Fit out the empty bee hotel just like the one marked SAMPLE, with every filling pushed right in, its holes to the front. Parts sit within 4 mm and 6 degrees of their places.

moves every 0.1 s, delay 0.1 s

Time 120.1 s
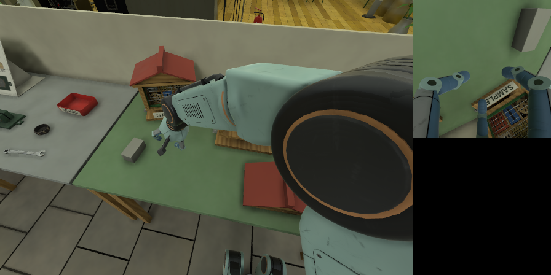C551 R469625351473590533442457570065t500468646i539523647m461523646e531523271

B508534499
B508534499
B507532499
B506529499
B506524500
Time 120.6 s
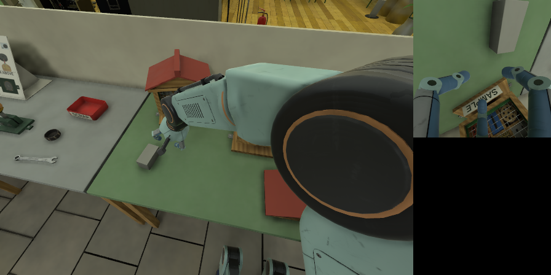C551 R469625351473591533442458570065t500468646i539523647m461523646e531523271

B505519500
B503514500
B501507500
hold
hold
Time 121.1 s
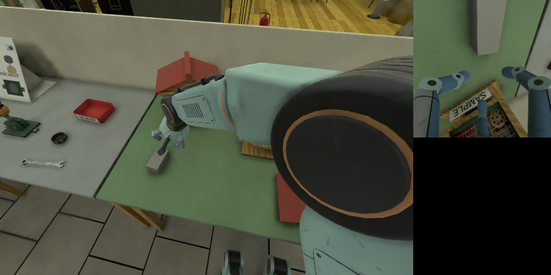C551 R469625351473591533442458570065t500468646i539523647m461523646e531523271

hold
hold
hold
hold
R499500500500494500500t500487500
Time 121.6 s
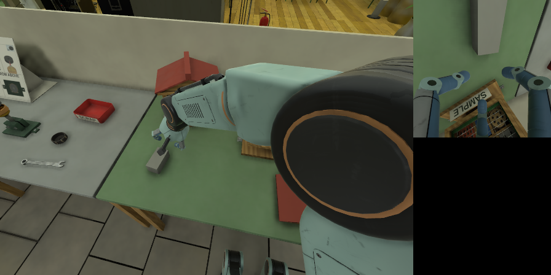C551 R469625351473590533442457570065t500468646i539523647m461523646e531523271

R498501500500487499500t500482500i504502500m495502500
R497501500501480498500t500484500
R496501500501473498500m496502500
R495501499501468497500
R494501500501465497500
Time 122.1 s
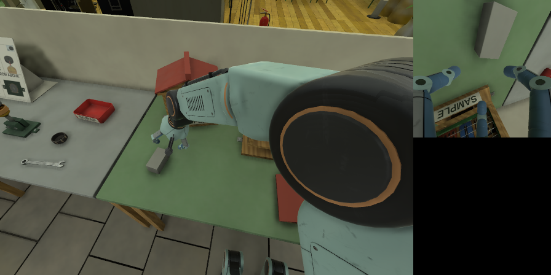C551 R467626350467591525424459550082t500451646i542524647m457524646e531525274

R494502499502462498500
R493502499502460498500
R493502499503459498500
R492502499503458499500
R493502499503459499500
